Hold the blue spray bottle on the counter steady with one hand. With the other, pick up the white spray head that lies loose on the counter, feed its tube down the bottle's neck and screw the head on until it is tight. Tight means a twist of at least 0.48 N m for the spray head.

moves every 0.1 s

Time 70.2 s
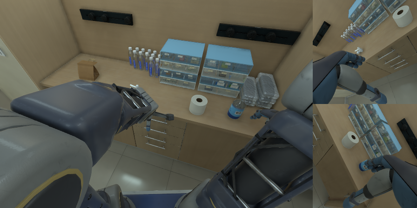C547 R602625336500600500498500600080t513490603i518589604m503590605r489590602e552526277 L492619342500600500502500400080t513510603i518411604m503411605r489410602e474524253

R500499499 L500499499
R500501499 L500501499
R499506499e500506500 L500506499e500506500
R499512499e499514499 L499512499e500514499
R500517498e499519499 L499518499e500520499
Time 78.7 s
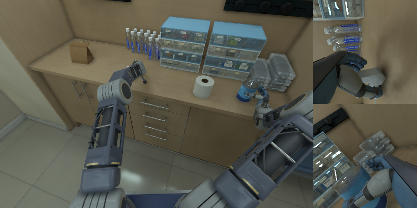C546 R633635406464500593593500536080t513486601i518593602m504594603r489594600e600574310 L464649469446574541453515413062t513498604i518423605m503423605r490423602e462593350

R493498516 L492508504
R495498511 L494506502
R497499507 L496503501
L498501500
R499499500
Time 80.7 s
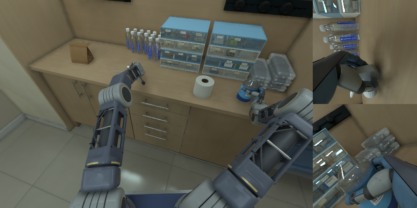C546 R631635411464500593593500536073t513495604i518581606m504581605r490581602e598576313 L462652470446574541453515413026t513481604i518443605m504442605r490442602e461599351

Rt500529500i500487501m500490500 Lt500496500i500504500m500505500r500505500
Lt500496500i500504500m500505500r500505500
Lt500501500i500499500m500506500r500505500
Lt500491498i500504499m500502499r500504500
Lt501481494i500509497m500504497
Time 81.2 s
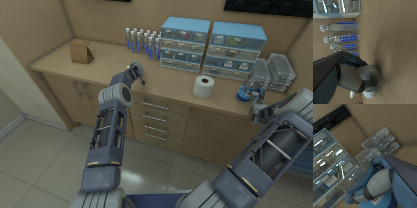C546 R631635411464500593593500536071t514497605i518581606m504581605r489580602e598576313 L462652470446574541453515413020t513479604i518446605m504447606r490449603e461599351

R500498499 Lt502473491i499513496m500506497r500504499
R499494497 L500497499t502475491m500507497r500504498
R496490492500498500500 L500495498i499514495m500509496r500504498
R489485483501497500500e500484487 L500490497i500515495
R481483475501496500500e498478483 L500484496500499499500m501509497r501501500
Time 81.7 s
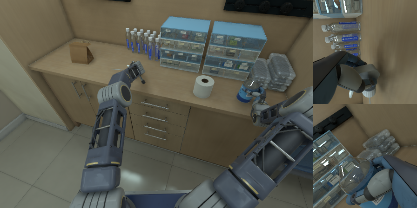C546 R628632406461500592592500539071t510497604i517581606m503581605r489581602e598572310 L462649470446574541453515413018t513477604i517446605m503447605r489452601e461597351

R471486469500494500500e496476483 L501476495501496495500
R463490467500493500500t504526501i500487502 L502470494502493490500
R458494468500493500500 L503464492503490487500
R454498472500493500500 L504462490503489486500
R451498477501493500500 L506460489504489485500
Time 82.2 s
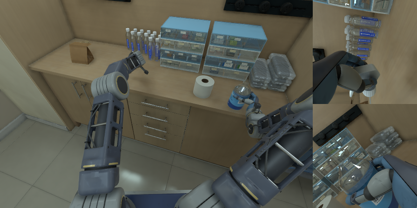C546 R606629390451500587587500549072t511497604i517581606m503581605r489581602e594560303 L464632466457582537472527408018t513477604i518446605m504446605r490451602e460584348

R449498481501493500500 L507461488504488485500
R447498486500493500500e492493501 L508461488503488485500e499476490
R446499491500493500500 L509462488503489486500e499479490
R447498496500493500500 L509462487503489486500
R447498500500493500500 L511462486503489485500
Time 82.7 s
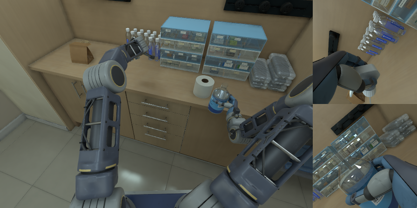C546 R577629385440500580580500560072t511496604i517581606m503581605r489581602e589556305 L470611460473590534502536407018t513477604i518446605m504446605r490451602e461570341

R446498504500492500500t505527501r501495500 L511463486503488485500
R447498508500492500500 L512464486503488486500
R449498514500493500500e486504519 L513464486504489486500
R450498518501493500500 L514465485504489485500
R452498523500493500500 L514465485503488485500
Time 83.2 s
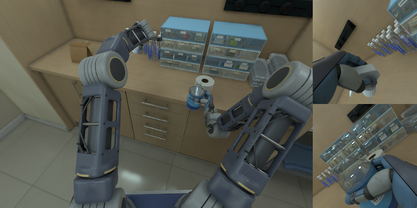C546 R551629391431500572572500569072t513497605i517581606m503581605r489580602e581557315 L477594454490593536529538412018t513477604i518446605m504446605r490451602e464559335

R454498527500494500500 L515465485503488486500
R457498532500494500500 L516467484503489486500
R460498535500493500500e484511521 L517468483503489485500
R465498539500493500500e486514520 L518468483503489485500
R469499542500494500500e486516520 L521469483503489486500
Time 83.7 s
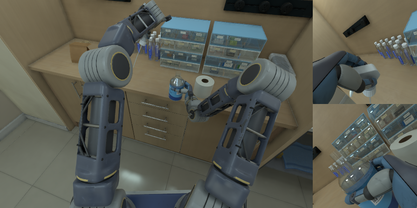C546 R527629411421500562562500579072t513497605i517581606m503581605r489580602e571562327 L488575445509590542559529425018t513477604i518446605m504446605r490451602e469551329

R475501541500494500500 L522471483504488486500
R481503538500495500500t502526500r500494500 L523472483504488485500
R487507531500496499500 L524474483503489485500
R491509523500497499500 L527478483503489486500
R496509514500498500500 L530481482503489486500
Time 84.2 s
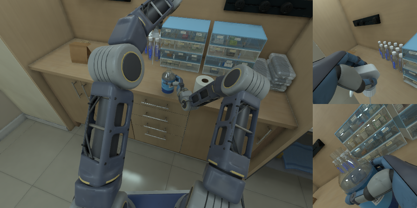C546 R518633428417500555555500583071t512497604i517581606m503581605r489580602e566572337 L500563437521584550578516440018t513477604i518446605m504446605r490451602e477548324

R499507507 L531486483503489486500
R500504502500499500500 L529492486503490488500e514502500
L525498489503492490500e511503501
L520502492502495493500
L516503494
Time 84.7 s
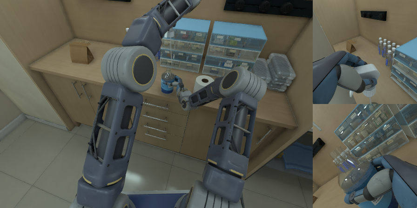C546 R518635430416500554554500584071t514497604i517581606m503580605r489580602e566574338 L516559431530576558589501454018t513477604i518446605m504446605r490451602e484548323

Rt499526501r501493501 L509501497500499499500
hold
L500499499m500509496r499500500
Rt498527501r500495500
hold
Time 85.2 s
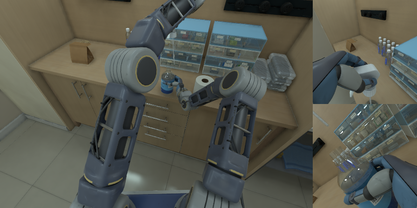C546 R518635430416500554554500584072t514495604i518580606m503580605r490579602e566574338 L518560431530575559589500455018t513477604i518446605m504446605r489451602e486549323

L500501498502503502500
L501502497505505505500
L500502497507507507500
L501504497507508507500
L501504497506507506500
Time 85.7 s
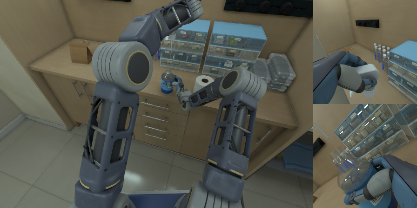C546 R518635430416500554554500584072t514495604i518580606m503580605r490579602e566574338 L518562430529573562584512447018t513477604i518446605m504446605r489451602e482543318

Rt497528500 L501503498504505505500
L500507498502501503500
L500513498501497501500
R501499499 L501522499501493500500
L500527499500491500500
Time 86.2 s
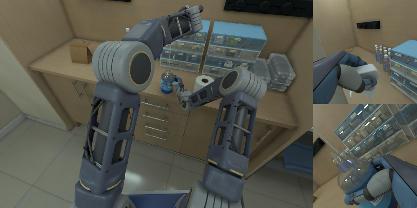C546 R518635430416500554554500584071t513496604i518580606m503580605r490579602e566574338 L519570430523571566584519450018t513477604i518446605m504446605r489451602e483543317

L501528498500488499500
Rt497527501m501492500 L501525498501484499500
L501525499501483500500
L501524499501483500500
L501524498502484500500
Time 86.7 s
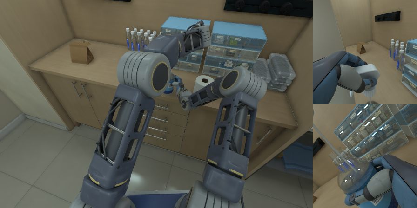C546 R518635430416500554554500584072t512495604i518580607m504580606r490579602e566574338 L518584430504570571596518477018t513477604i518446605m504446605r489451602e492551323

Rt501531500m500493500r500496500 L501524498502484500500
L500523499501484500500
L500521499501485500500
L501518498501488500500
L501515498501490499500
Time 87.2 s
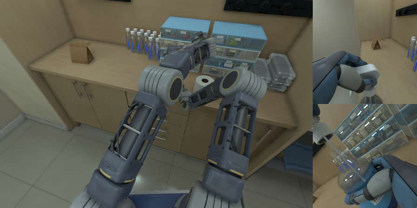C546 R518635430416500554554500584071t513496604i518580606m504580606r490580602e566574338 L518596430485569571598518503018t513477604i518446605m504446605r489451602e503565329

L500510499501493499500
L499506499501495500500
hold
hold
hold
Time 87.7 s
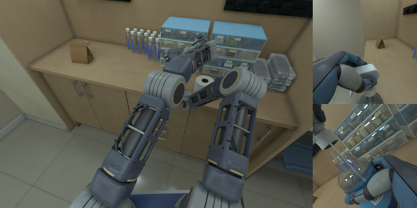C546 R518635430416500554554500584071t513496604i518580606m504580606r490580602e566574338 L518599430481568571598518509018t513477604i518446605m504446605r489451602e505571331

L498500500
L496502501499500500500
L497504500
L499506499
L500506498
